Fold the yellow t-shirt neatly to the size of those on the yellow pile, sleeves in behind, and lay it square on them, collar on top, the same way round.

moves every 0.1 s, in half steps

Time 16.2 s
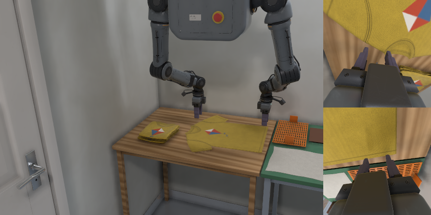C521 R640700680500600500539500592050e636604603 L549700719499600500461500408051e497607658

R498548497 L501548497
R497538499 L499538498
R497528499 L499528498
R497518499 L501520497500502500500
R500508500
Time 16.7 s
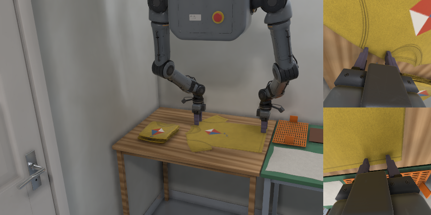C521 R640711680500600500539500592050e636603609 L549712718500600500461500408051e500607662

L500502500
hold
hold
R499502498 L500500500500500500497
L500502500
R500502500 L500504500
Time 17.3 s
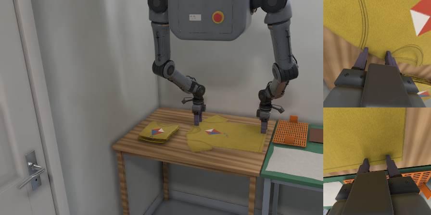C521 R640712679500600500539500592050e636603609 L549712718500600500461500408051e500606663

R500504500 L500504500500500500496
hold
R500502500 L500502500500500500503
R500502500 L500504500
R500504500
